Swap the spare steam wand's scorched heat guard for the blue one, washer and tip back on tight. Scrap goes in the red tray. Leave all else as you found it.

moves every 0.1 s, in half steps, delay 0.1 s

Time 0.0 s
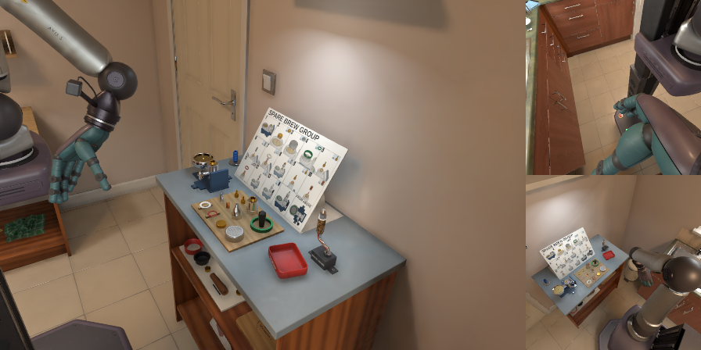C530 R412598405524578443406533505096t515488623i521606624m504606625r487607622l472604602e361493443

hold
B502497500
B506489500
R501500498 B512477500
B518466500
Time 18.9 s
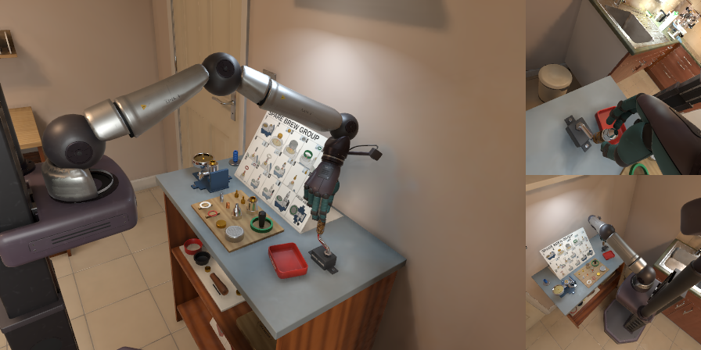C530 R548637451505600504433506426027t515526624i524568625m506568625r490540566l479540559e479554462

R494498501501548503500
R496498499501522503500t500505500m500495500
Rt500504500i500495500m500495500
Rt500504500i500495500m500495500
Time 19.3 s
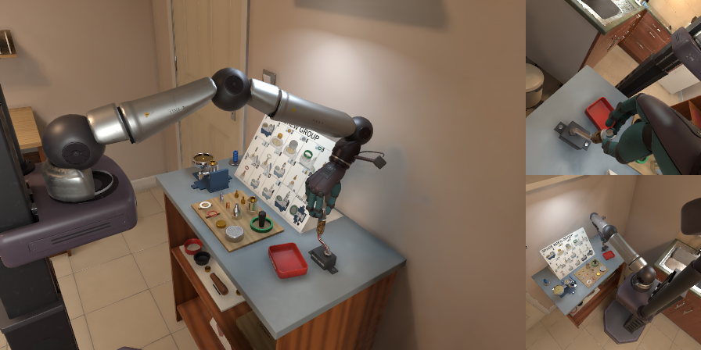C530 R547637451504600503419505442017t515531625i524563625m506562625r490540566l479540559e482558458

Rt499500500i500495500m500495500
Rt500501500i499499500m500499500
R498500499t500506498i499498499m500498499
Rt501512497i499497499m500497498r500500497l500500498
Rt501514496i499495498m500495497
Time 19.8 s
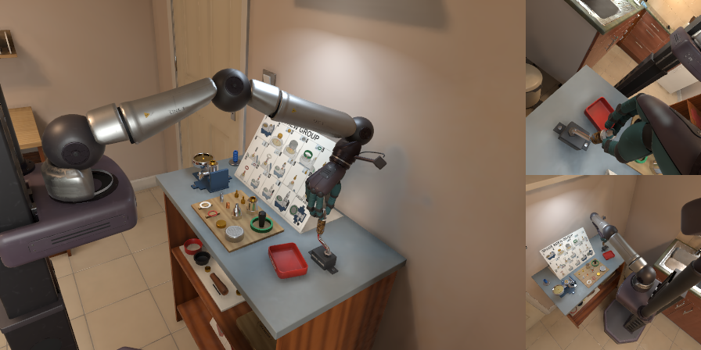C530 R547637451504600503419505442013t515532624i524560625m506560625r490540565l479540559e482558457

Rt501512496r500500497l501500497
Ri499494498m499494498r500500497
Rl501501498
Rt501512497r500500497l500500498
hold
Rr500501497l500500498
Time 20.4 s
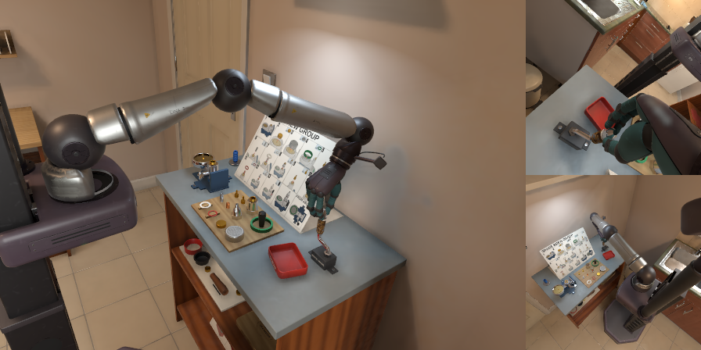C530 R547637451504600503419505442012t515532624i524560625m505559625r490540560l479540555e482558457

R497498498500498500500
R497498498500480500500t501513496i499494498r500501497l500501498
R498498499500456500500r500501498l500501498
R498498499500420500500
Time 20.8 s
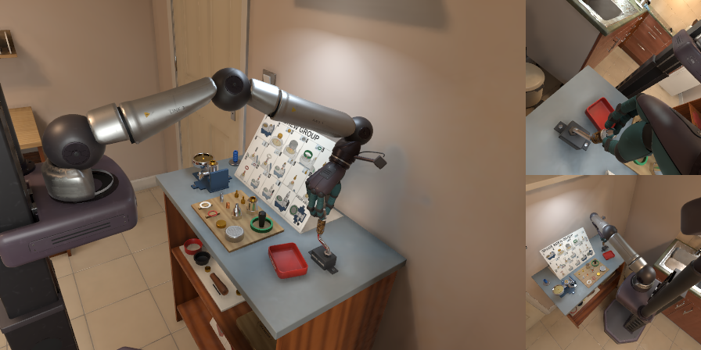C530 R547637451504600504425505434012t515533624i524559625m505559625r490541557l478541553e481557459

R498498499501388498500r500501499l500501498
R498498499500366500500e426408554
R498498499498356499500
R500498500498352499500t500513496r499501499
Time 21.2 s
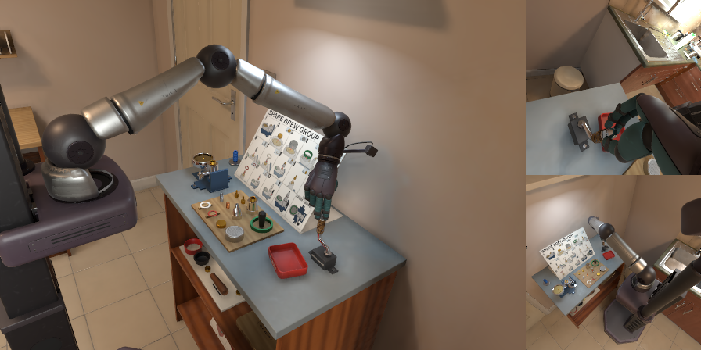C530 R547637451501600506485506401011t515533624i524559625m505559625r490542556l478542551e470543468

R500498500498350499500
R500498500500352500500
R499498502500352500500
R499498502500358500500
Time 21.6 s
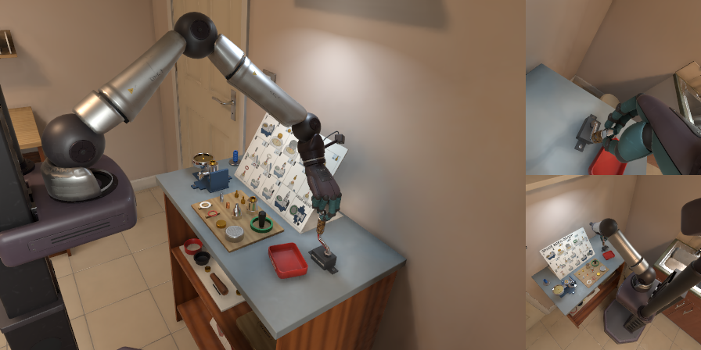C530 R547637451496600504566506425011t515533624i524559625m505559625r490543556l478542551e461527465

R497498501501364498500
R497500501501374498500
R497500501501388498500
R499500502501400498500
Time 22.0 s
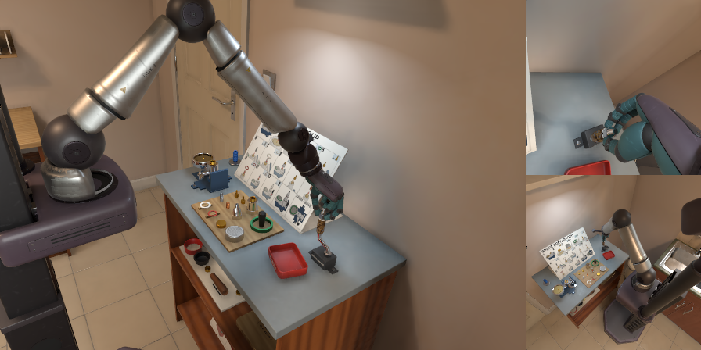C530 R547637451494600500599506490011t515534624i525560625m505560625r490543556l478542551e464518443

R499500502503406499500t500511497i498492498m501493497e539510296
R499498502503406499500e536536285
R499498502503406499500e532564284
R496498502504402501500t502512496i498495498m500494497
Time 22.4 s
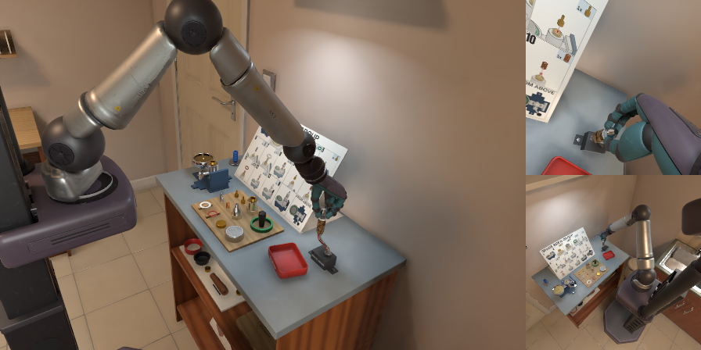C530 R547637451495600496589506544011t514534624i524559625m506560625r490543556l478542551e471521410

R496498502503390502500e528634298
R497496501503378502500
R498496499504366501500
R498496499506360502500
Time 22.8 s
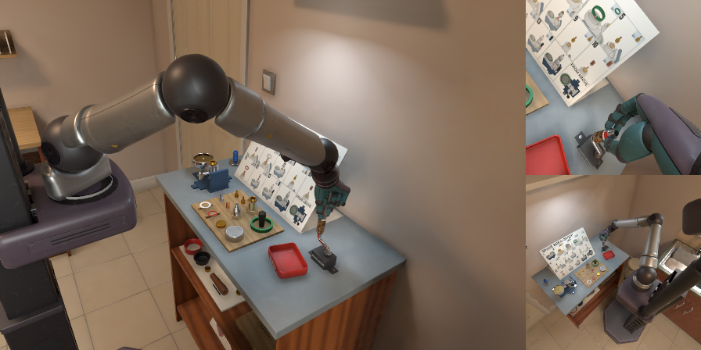C530 R547637451498600492541508591012t513533624i523558625m506560625r490543556l478542551e476544382

R497496498505356503500
R497496498504354505500
R496496499502352504500m500496499
R494496498502352504500
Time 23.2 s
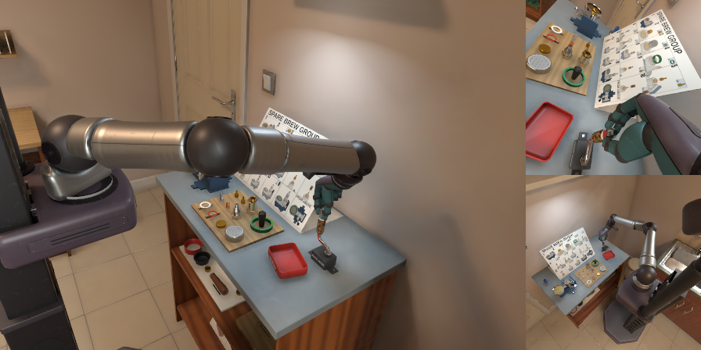C530 R547637451504600494459507591012t517533624i524559625m506559625r490543556l478542551e486563389

R494496498501352503500
R494498498499356504500
R494496498499376504500
R494496498499404504500t499510497i499495499m500496499
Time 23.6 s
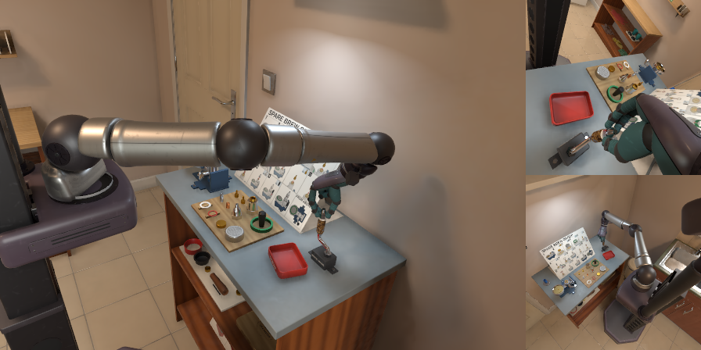C530 R547637451507600498405507531011t517533624i524560625m506559625r490543556l478542551e492570412

R494496498499442504500t499503499i500498499m500499499
Rt500499500i500501500m500501500
Rt500497500i500503500m500504500
R495498497499498502500t500495500i500505500m500506500
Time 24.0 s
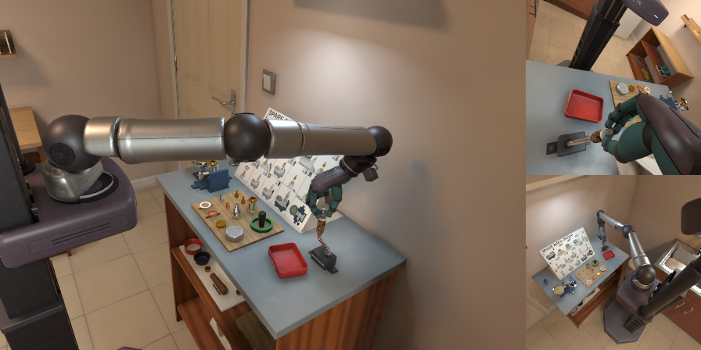C530 R547637451505600500400505506015t517531624i524562625m506561625r490543556l478542551e493571419

R497498498t498494500i500507500m500508500r500499504l500498504
Rt498495500i500505500m500505500r500499503l500499503
Rt498498500r500498507l501498506
Rr500499504l501499503
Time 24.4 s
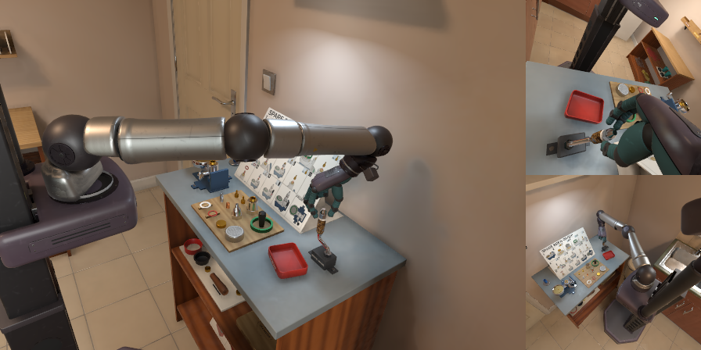C530 R547637451505600500400505505027t515526624i524568625m506568625r490541559l478540554e493571419

hold
Rm501500500r500500502l500500502
Rr500500502
hold
Rr500500502l501500502
Rr500500502
R497498501500512500500
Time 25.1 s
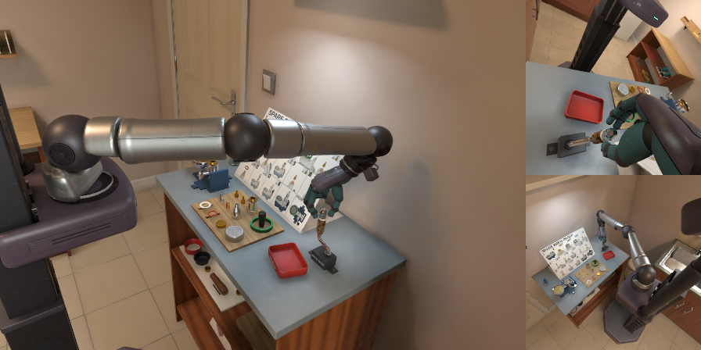C530 R547637451505600500400505505027t515526624i524568625m507568625r490541565l479539559e493571419

R497498501500534500500e499508473
R497498501501568498500
R497500498501600498500
R497498498500624500500
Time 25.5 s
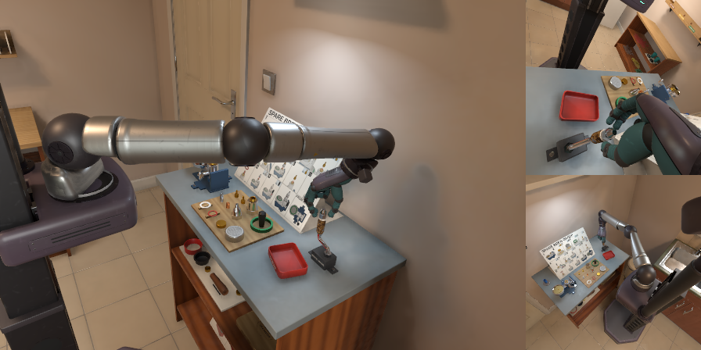C530 R547637451505600498407506537027t515526624i524568625m507568625r490541566l479539559e492571410

R497496501500638500500
R499496502502642501500
R496496502503644499500e442444373
R497496501503644499500
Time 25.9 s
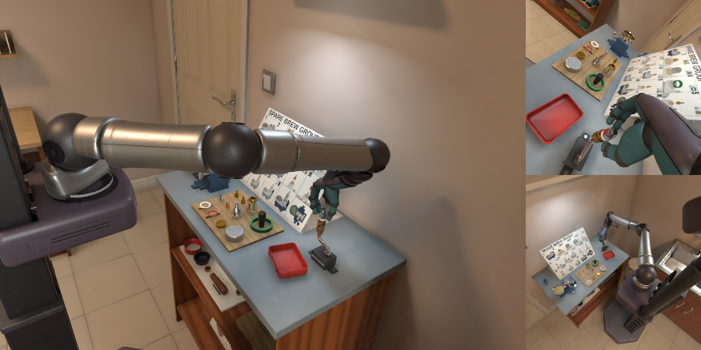C530 R548637451502600494462507592027t515526624i524568625m507568625r490541566l479539559e486563388

R497496501503644499500
R497498501503642499500
R496500502501642498500
R496500499501634498500
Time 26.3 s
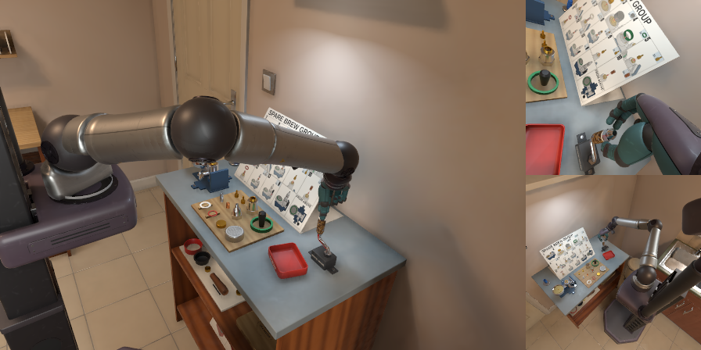C530 R547637451496600494542507590027t515526624i524568625m507568625r490541566l479539559e476545382

R496500499502622497500
R498498496501610496500
R499494494501602496500e468398709
R502490494498596496500
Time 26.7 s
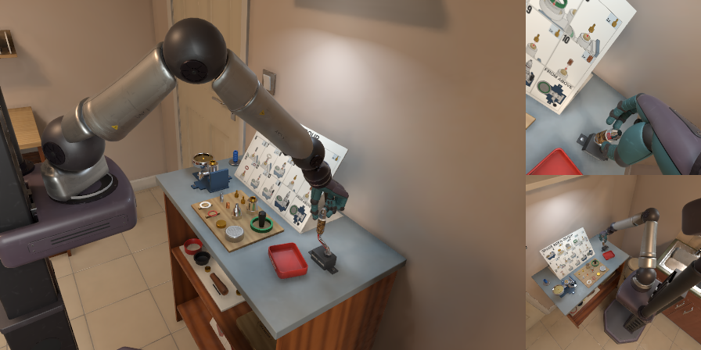C530 R547639452493600498590507544027t515526624i524568625m507568625r490541566l479539559e471522409

R502488494499594497500e460460710
R502488497498596496500e457488704
R502490497498606496500e455512696
R504490498497614498500e457534682
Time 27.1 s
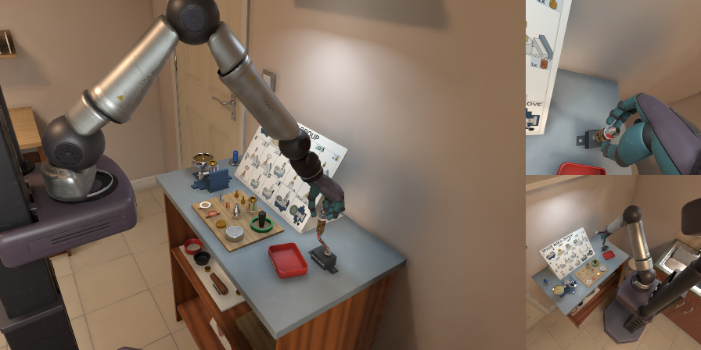C530 R547638451493600502599507489027t515526624i524568625m507568625r490541566l479539559e465518442

R504490498497626498500e468552658
R501492498497634498500e483566628
R498494499496640499500
R497496498496642499500
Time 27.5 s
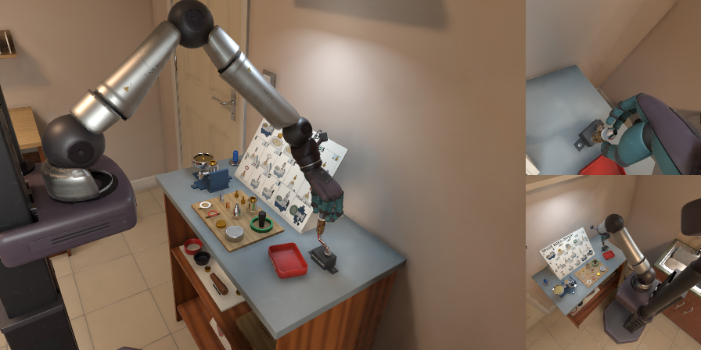C530 R547637451497600505564506424027t515526624i524568625m507568625r490541566l479539559e461527464

R496498499497642501500
R494498501499642502500
R494500501499642502500
R494500501501636503500
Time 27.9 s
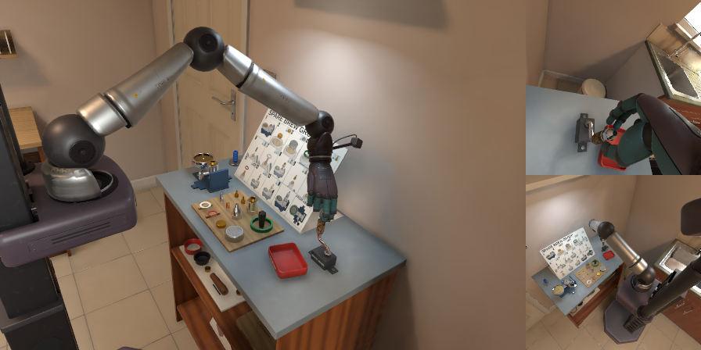C530 R547637451502600506487506401027t515526624i524568625m507568625r490541566l479539559e469543469

R494500501501616503500
R496498499501590503500t500505500i500495500m500495500
R496498499501554503500
R496498499i500495500m500495500
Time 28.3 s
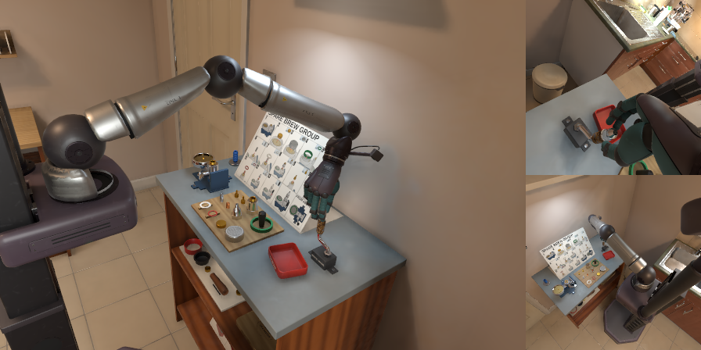C530 R547637451504600504435506424020t515529624i524565625m507564625r490541566l479539559e478554463

Rt500504500i500495500m500495500
Rt500504500i500495500m500495500
Rt500502500i500495500m500495500
Ri499499499m500499499
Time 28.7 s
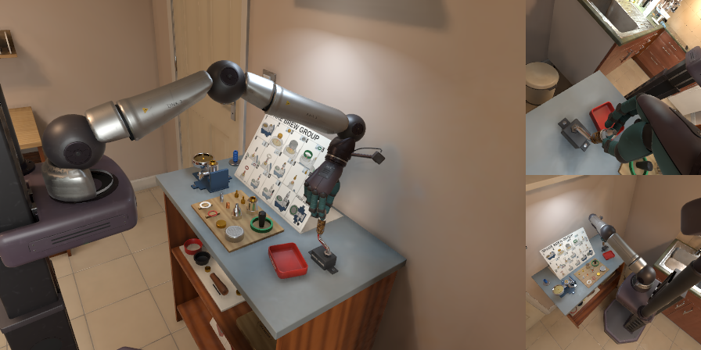C530 R547637451504600504433505426015t515531625i524560626m507560626r490541566l479539559e479555462

Rt500507498i499498499m499497498r500500499l500500499
Rt501511496i499496498m499496497r500500497l500500497
Rt501512496i499494498m499495497l501500497
Rm500495498r500500497
Ri499494498r500500497l501501498
Rl501500498
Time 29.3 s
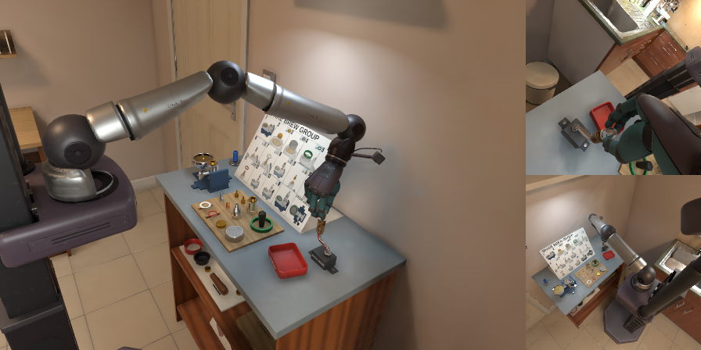C530 R547637451504600504433505426012t515533624i524560625m506559624r490541562l479539557e479555462

Rr500500497l500500498
Rt500511497r500501497l500500498
hold
Rr500501497l500501498
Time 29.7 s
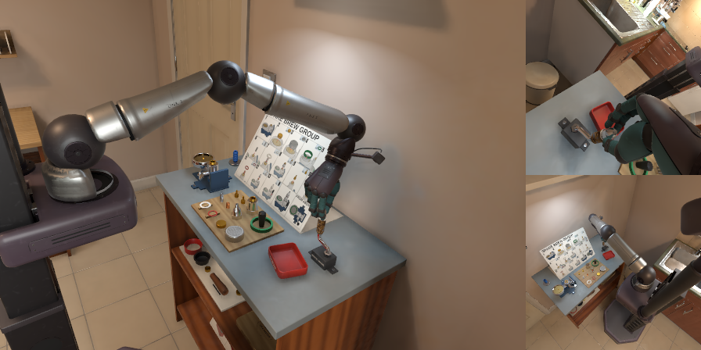C530 R547637451504600504433505426012t515532624i524560625m506559625r490541559l479540554e479555462

hold
hold
R499498497r500501499l500501499
hold
hold
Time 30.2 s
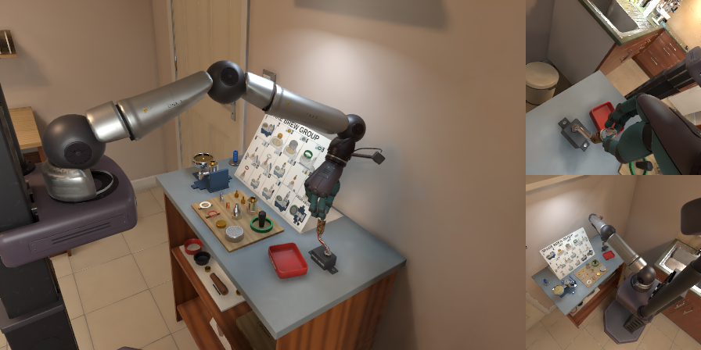C530 R547637451503600504433505426012t515532624i524560625m506559625r490542557l478541552e479555462

R499498497500496500500t501510497m500497499r500501499l500501499
R499498497500478500500t500508498i499495499
R499498497500452500500
R499498497500416500500t501509498
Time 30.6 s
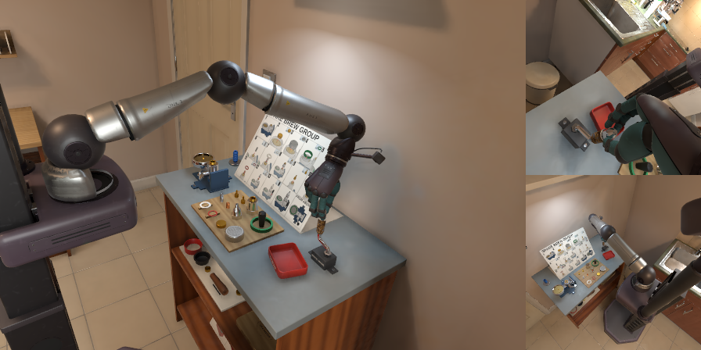C530 R547637451503600504438505422012t514532624i524560625m506559625r490543556l478542551e477553463

R499498497501386498500
R499496497500368500500e428408534
R501496498498360499500t503510497
R500498500498358499500t503512496i498495498
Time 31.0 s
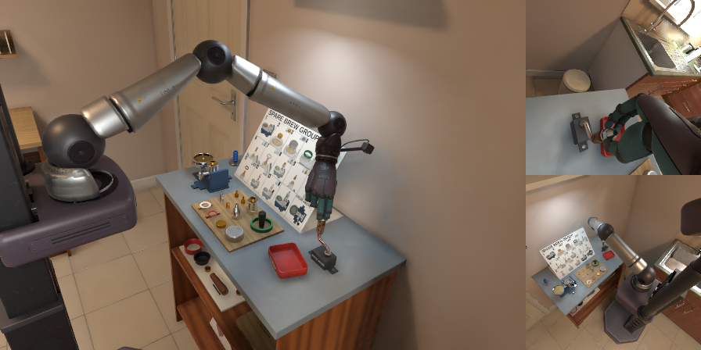C530 R547637451500600506497506400012t514532624i524559625m506559625r490543556l478542551e466539469

R500498500498358499500t502514496i498494498m500496499
R500498500500358500500
R500498500501358498500t501513496
R499498502501366498500m500496498
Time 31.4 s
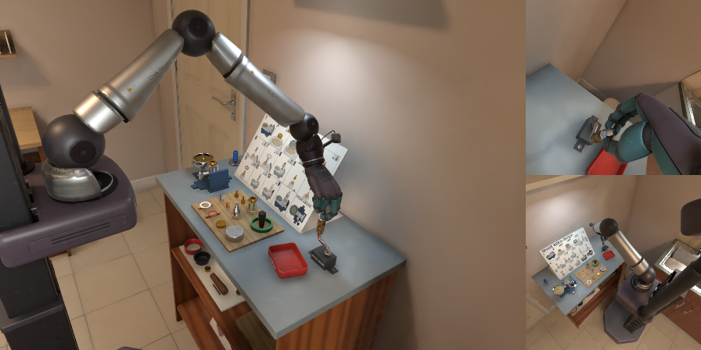C530 R547637451495600503572506431012t515532624i523560625m506559625r490543556l478542551e460525462

R497500501501374498500
R497500501501384498500
R497500501503394499500e543482303
R497500501503402499500
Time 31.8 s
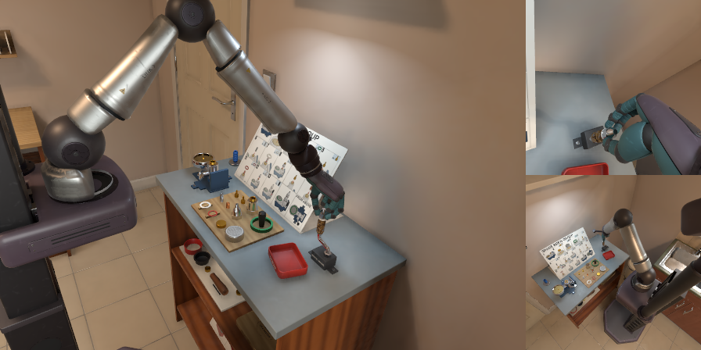C530 R547637451494600499600506497012t515533624i524561626m506560625r490543556l478542551e466517436

R497500501502406501500e539534281
R497500501502402501500e535566279
R497498501503398502500
R497498501503386502500
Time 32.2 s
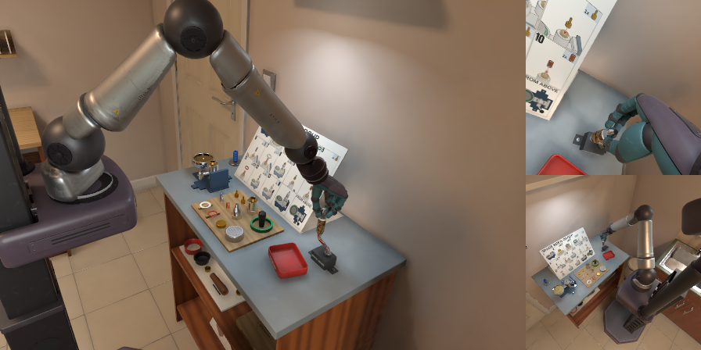C530 R547637451495600495586507551012t514533624i523560626m506560625r490543556l478542551e472525402

R497496501506376502500
R498496499506366502500
R497496498506362502500
R497496498503358502500
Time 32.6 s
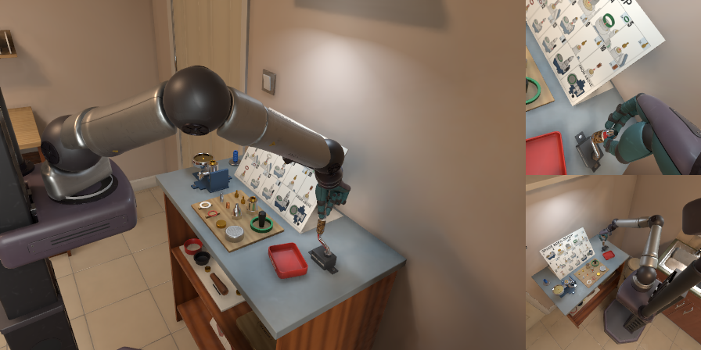C530 R547637451499600493529507595012t514532624i523559625m506559625r490543556l478542551e478551380

R497496498503358502500
R495496497502358504500
R495498497502358504500
R495498497499358504500
